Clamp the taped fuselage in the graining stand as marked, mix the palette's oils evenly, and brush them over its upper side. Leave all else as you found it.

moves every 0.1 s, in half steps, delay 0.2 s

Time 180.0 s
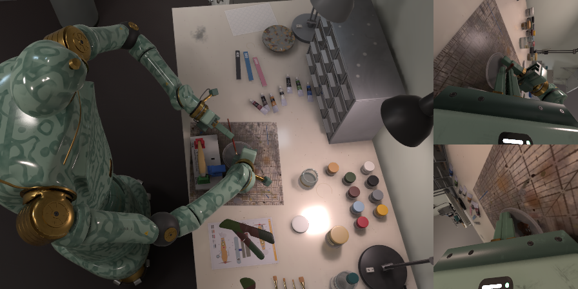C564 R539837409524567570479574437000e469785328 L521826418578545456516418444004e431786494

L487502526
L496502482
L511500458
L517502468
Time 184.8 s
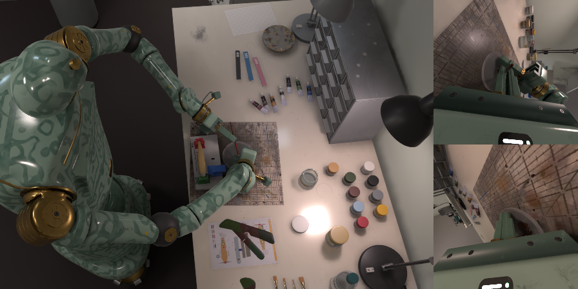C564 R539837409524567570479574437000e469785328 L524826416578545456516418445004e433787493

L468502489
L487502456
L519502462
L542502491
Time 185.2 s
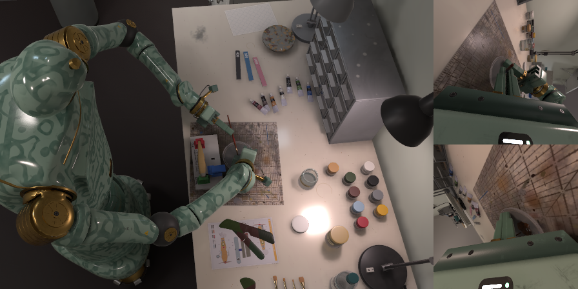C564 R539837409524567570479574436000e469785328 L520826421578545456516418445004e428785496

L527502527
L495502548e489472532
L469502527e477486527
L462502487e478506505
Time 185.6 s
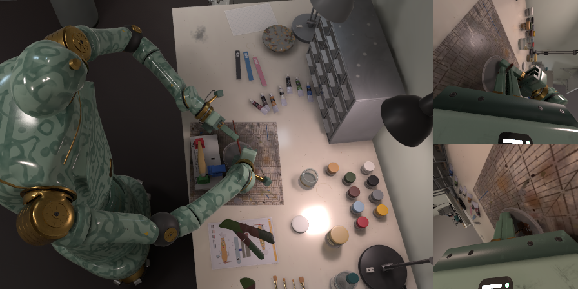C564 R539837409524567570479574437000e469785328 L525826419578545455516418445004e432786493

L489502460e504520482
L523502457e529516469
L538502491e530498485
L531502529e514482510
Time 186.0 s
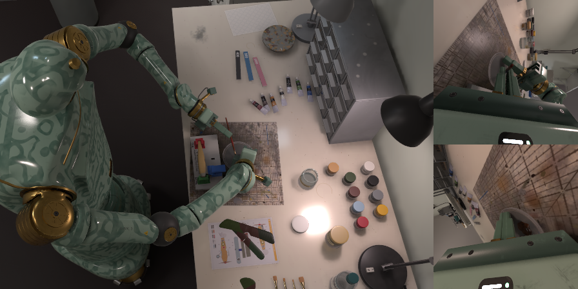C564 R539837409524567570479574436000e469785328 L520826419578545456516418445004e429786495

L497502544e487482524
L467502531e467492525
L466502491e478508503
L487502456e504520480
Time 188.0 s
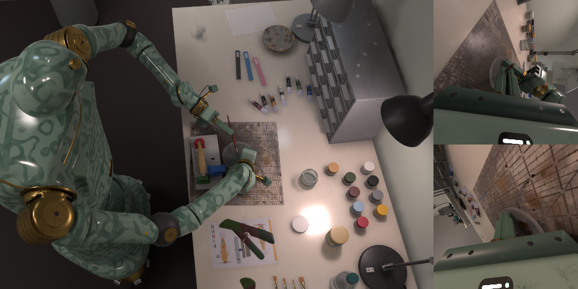C564 R539837409524567570479574436000e469785328 L520826421578544456516418445004e428785496

L527502525
L495502548
L469502527
L462502489
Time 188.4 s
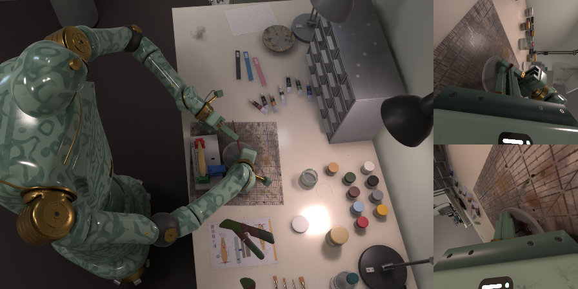C564 R539837409524567570479574437000e469785327 L525826419578545455516418445004e433786493

L489502462
L523502457
L538502491
L529502529
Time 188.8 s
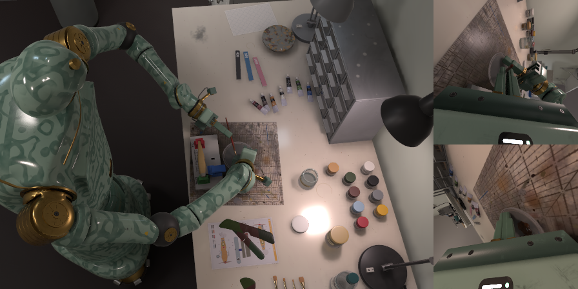C564 R539837409524567570479574436000e469785328 L520826419578544456516418445004e428787494

L497502538e495476524
L471502525e477486525
L474502511e480496514
L490502502e494498506
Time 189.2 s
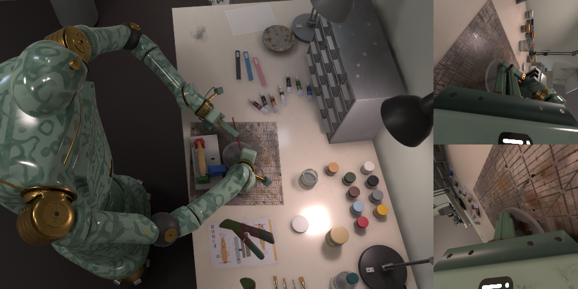C564 R539837409524567570479574436000e469785327 L524826421578544456516418445004e431785495

Le502496502
hold
hold
hold
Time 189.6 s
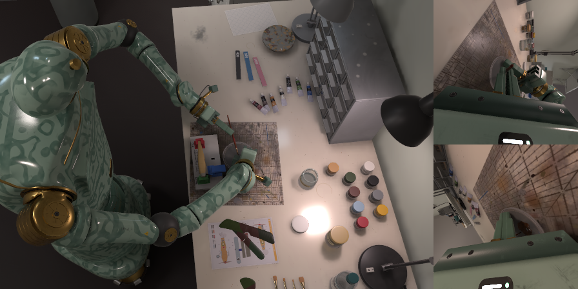C564 R539837409524567570479574436000e469785327 L521826422578544456516418445004e429785497

L491502474
L487500452
L513500466500500502500
L542500493
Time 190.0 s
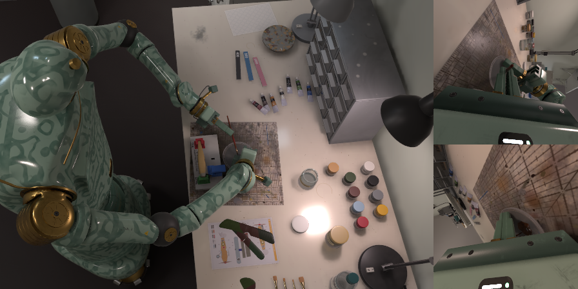C564 R539837409524567570479574436000e469785328 L520826420578545456516418445004e429786496

L529502527
L497502548500500502500
L467500527
L460500487
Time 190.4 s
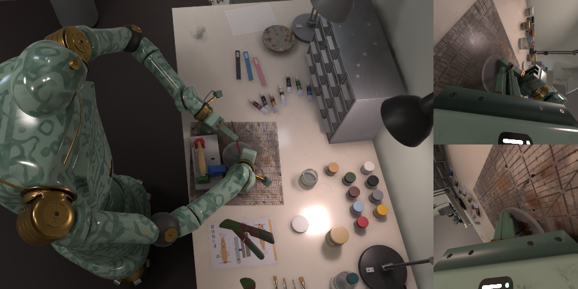C564 R539837409524567570479574437000e469785327 L524826418577545456516418445004e432786493

L489502460
L525502459
L540502493
L533502531
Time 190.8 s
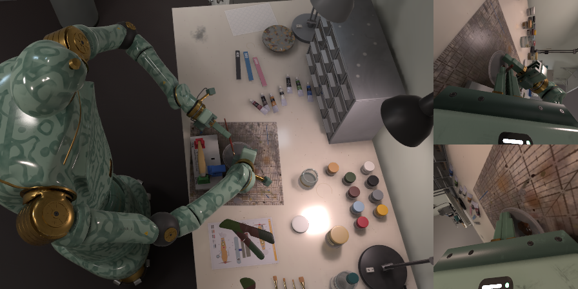C564 R539837409524567570479574436000e469785328 L519826418577546456517418445004e428787495

L497502542
L465500529e471486529
L464500489
L487502456
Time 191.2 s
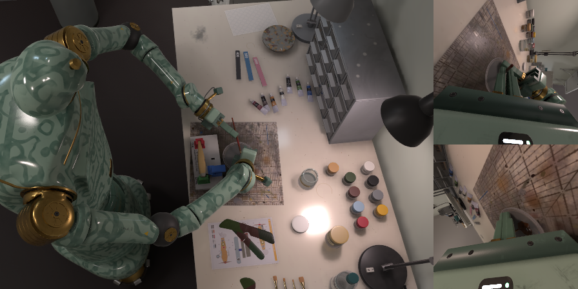C564 R539837409524567570479574436000e469785327 L523826421577545455517418446004e431785495

L523502463
L544502493
L527502527
L495502548
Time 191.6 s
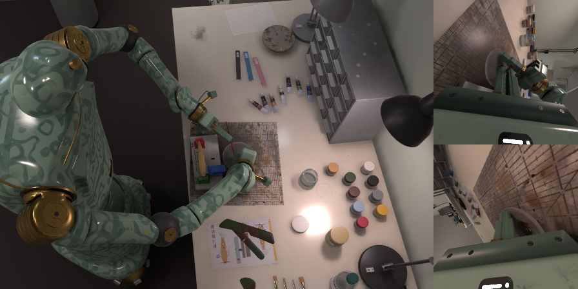C564 R539837409524567570479574437000e469785328 L521826416577546456517418445004e431788493

L469500525
L460500487
L489502462e506516482
L525502459
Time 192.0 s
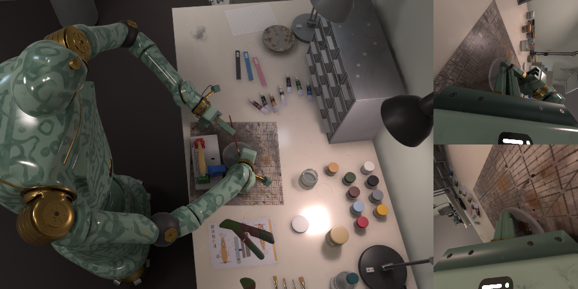C564 R539837409524567570479574436000e469785327 L521826422577545455517418445004e429785496

L540502493
L531502531
L497502544
L465502527
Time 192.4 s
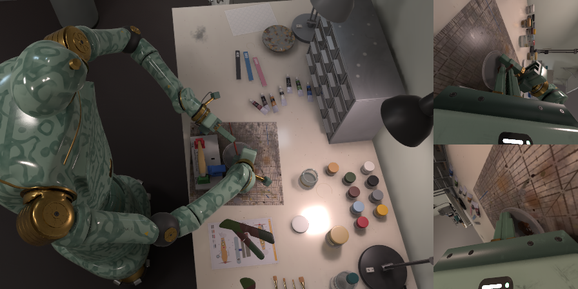C564 R539837409524567570479574437000e469785328 L523826416577546456517418445004e432787492

L464502487
L487500456
L521500463
L544502493e538494485
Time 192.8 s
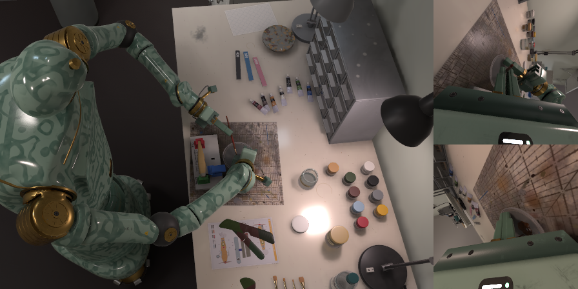C564 R539837409524567570479574436000e469785328 L519826421578545456517418445004e428786496

L527502527e516478512
L495502546
L469502525
L462502489
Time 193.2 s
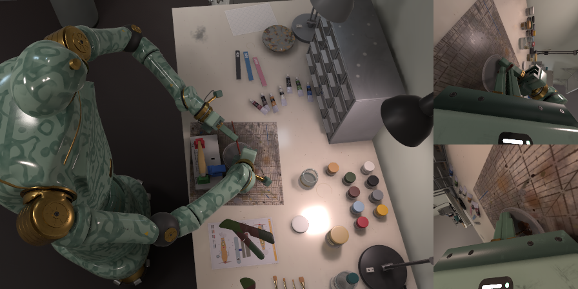C564 R539837409524567570479574437000e469785328 L524826418577546456517418445004e432786493

L489502462
L523502457
L540502491
L531502531
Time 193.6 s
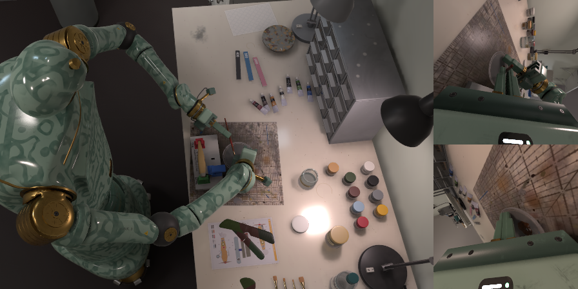C564 R539837409524567570479574436000e469785328 L519826418577545456517418445004e428787494

L497502542
L465502527
L464502489e480506504
L485502456e508516482
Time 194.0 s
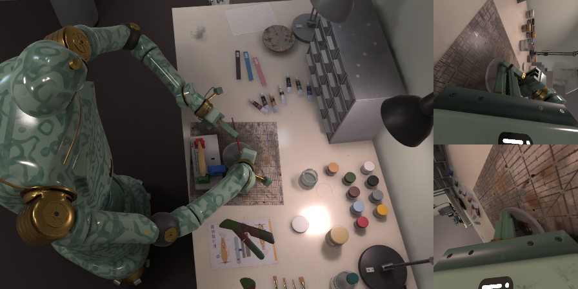C564 R539837409524567570479574436000e469785328 L523826421577545455517418446004e431785495

L521502461
L544500491
L527502527
L495502548
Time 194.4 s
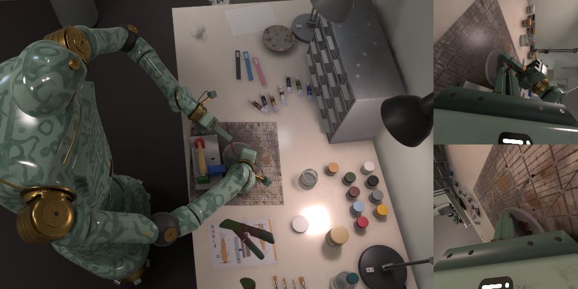C564 R539837409524567570479574437000e469785328 L521826416577546456517418445004e430788493

L469502525
L462502487
L489502462
L523502457
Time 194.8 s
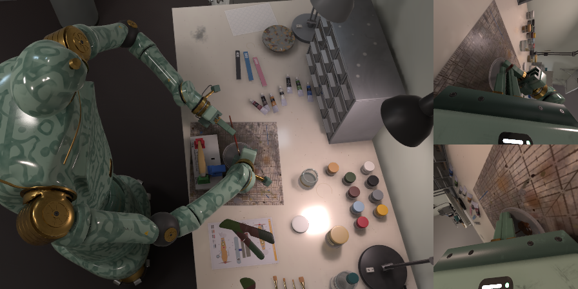C564 R539837409524567570479574436000e469785328 L521826422577545455517418445004e429785496

L538502491
L531502529
L501502538e495478524
L471502525
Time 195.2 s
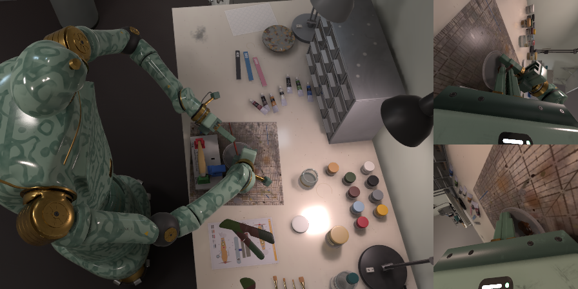C564 R539837409524567570479574437000e469785328 L523826416577545455517418445004e431788492

L470502511
hold
hold
hold
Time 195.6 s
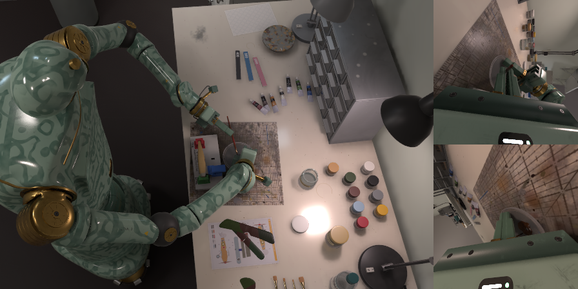C564 R539837409524567570479574436000e469785328 L520826422578545456517418445004e428785496

L488502480
L481500464
L519500472
L560502491
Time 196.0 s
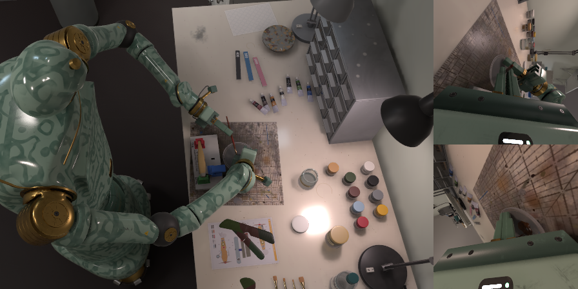C564 R539837409524567570479574436000e469785328 L519826420577545456517418445004e427786496

L545502521
L501502542
L457502527e465490529
L440502493
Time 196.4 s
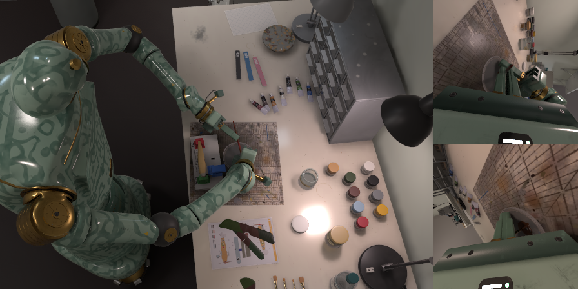C564 R539837409524567570479574437000e469785327 L526826418577546455517418445004e433786493

L477500467
L527500461
L554502491500500502500
L549502525
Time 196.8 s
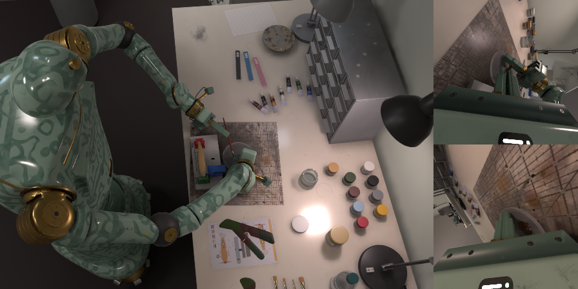C564 R539837409524567570479574436000e469785328 L517826419577545456517418445004e427787495

L501502538
L453502527
L448500493
L473500465e494516488
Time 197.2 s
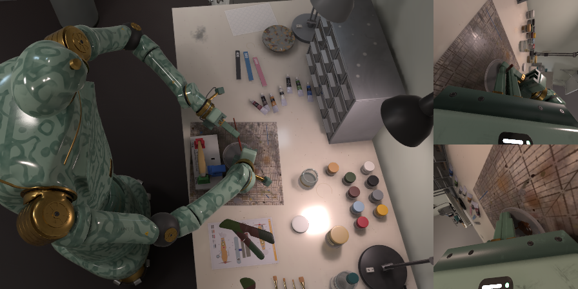C564 R539837409524567570479574437000e469785327 L524826421577546455517418446004e431785495

L525502467e531508477
L560502489
L543502521
L501502540
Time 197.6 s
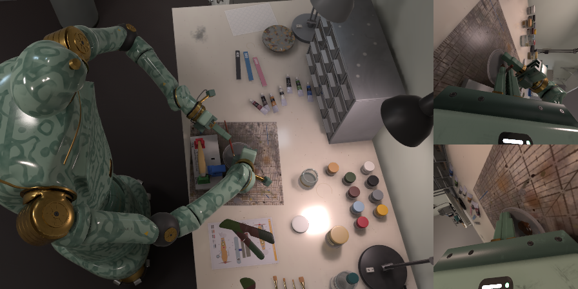C564 R539837409524567570479574437000e469785328 L520826417577546456517418445004e429788494

L459502525
L440502493
L477502469
L527500463
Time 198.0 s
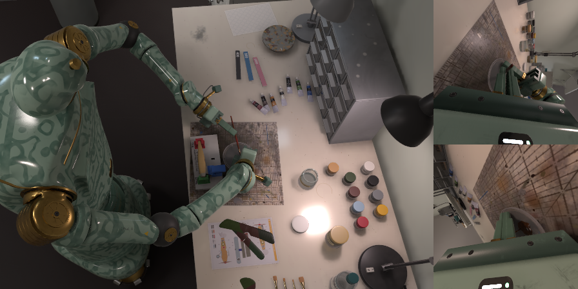C564 R539837409524567570479574436000e469785327 L521826422577545456517418446004e429785496

L552500491e546490485
L547502523
L501502536
L455502527
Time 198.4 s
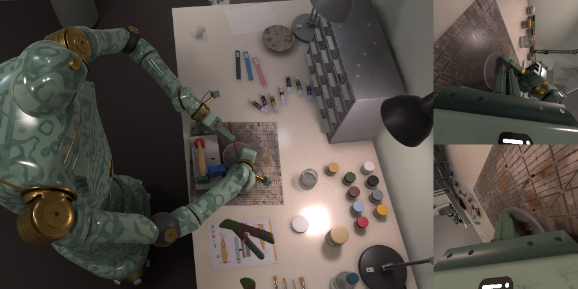C564 R539837409524567570479574437000e469785327 L523826417577546456517418445004e432787493

L448502493
L473500465
L523500467
L560502489
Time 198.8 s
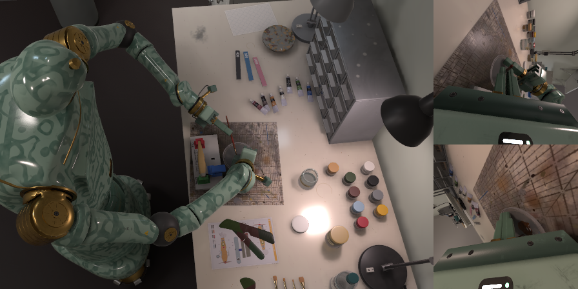C564 R539837409524567570479574436000e469785328 L518826421577546456517418446004e427786496

L543502521
L499502540e495476526
L461502525
L444502493
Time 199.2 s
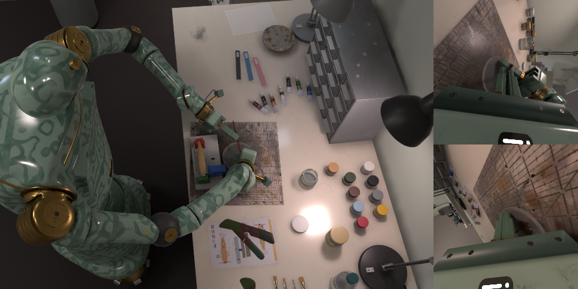C564 R539837409524567570479574437000e469785327 L525826418577546455517418446004e432787493

L477502469
L525502463
L552502491
L547502523
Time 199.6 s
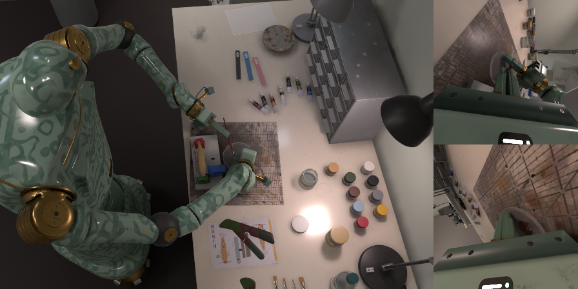C564 R539837409524567570479574436000e469785328 L518826419577546456517418446004e427787495

L501500536
L457502527
L450502493
L473502465e496514488
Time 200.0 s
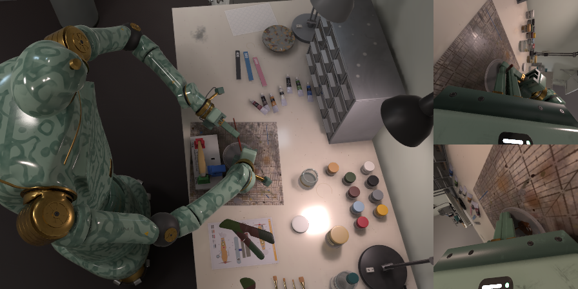C564 R539837409524567570479574437000e469785327 L524826421577546455517418446004e431786495

L523502469
L558502489
L540502519
L501502538
